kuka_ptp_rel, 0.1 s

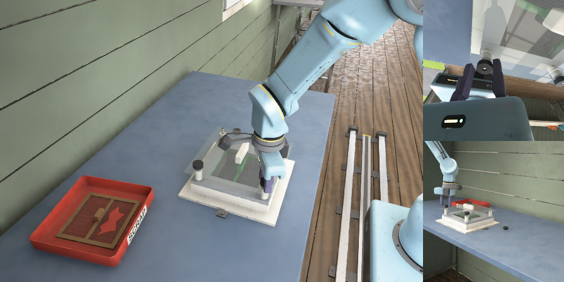R joints -35 29 -44 130 26 40 104, 435 -2 98, 0 1 -100, 47 -88 -1, 35. Torso joints 488. Base. Camera 337 546 585, 31 -75 -58, -92 -38 0

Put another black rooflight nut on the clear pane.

PTP_REL {A1 2.21, A2 -0.61, A3 3.44, A4 -0.60, A5 -2.98, A6 -0.59, A7 -8.40}
